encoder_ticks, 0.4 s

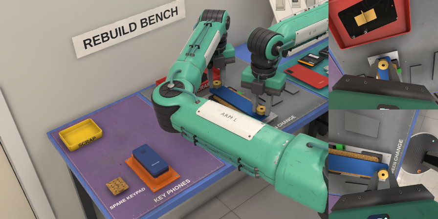R joints 94 18 -89 107 -87 91 158, 487 15 58, 0 0 -100, -93 -36 0, 27. L joints 88 12 -82 70 86 -97 -147, 683 15 59, -1 0 -100, -41 -91 0, 27. Torso joints 479. Base. Camera -119 690 719, 70 -41 -58, -56 -82 -11
3112,2252,1036,3266,1063,3084,3844,27,3054,2186,1119,2844,3025,946,379,27,479,0,0,2048

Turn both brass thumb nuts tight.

3106,2255,1042,3270,1055,3088,3547,42,3054,2187,1118,2845,3027,950,646,42,479,0,0,2048
